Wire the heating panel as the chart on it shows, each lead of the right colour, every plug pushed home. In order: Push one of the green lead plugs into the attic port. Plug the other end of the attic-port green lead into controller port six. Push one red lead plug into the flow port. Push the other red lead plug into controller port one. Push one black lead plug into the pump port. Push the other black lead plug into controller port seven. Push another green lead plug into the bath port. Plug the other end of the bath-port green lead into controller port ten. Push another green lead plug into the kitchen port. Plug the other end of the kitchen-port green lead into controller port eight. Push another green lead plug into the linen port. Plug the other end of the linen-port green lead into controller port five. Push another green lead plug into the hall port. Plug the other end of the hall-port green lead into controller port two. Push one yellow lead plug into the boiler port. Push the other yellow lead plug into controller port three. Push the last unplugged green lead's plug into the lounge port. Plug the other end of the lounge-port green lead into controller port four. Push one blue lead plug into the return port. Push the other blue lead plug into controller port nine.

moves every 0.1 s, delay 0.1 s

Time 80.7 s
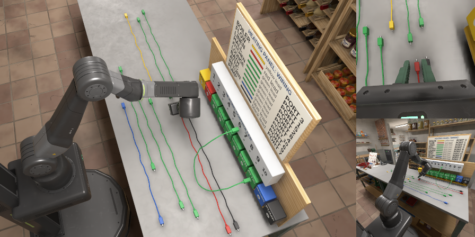C559 R501784441482579559596500530023e440679395

R499517499
R500513499
R499509500
R499506500
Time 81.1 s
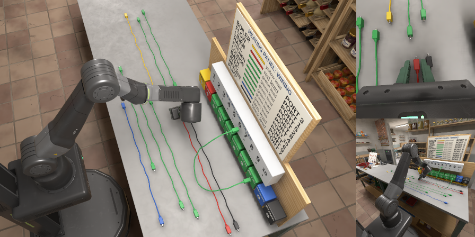C559 R501791441481579558595500531023e443682396

hold
hold
R499499500500500500477
hold
hold
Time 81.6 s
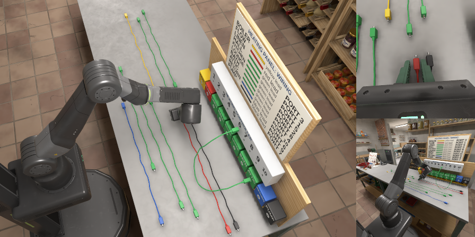C559 R501792441481579558595500531023e443683396

hold
hold
hold
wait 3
R499487499
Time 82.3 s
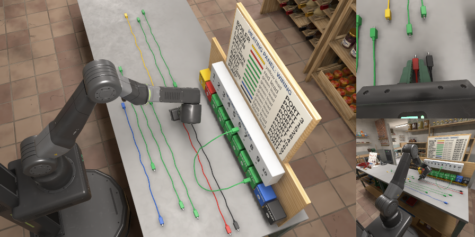C559 R501792441481579558595500531013e443683396

R499473499500502500500
R499458500500504500500
R500451501500506500500
R501455501500513500500
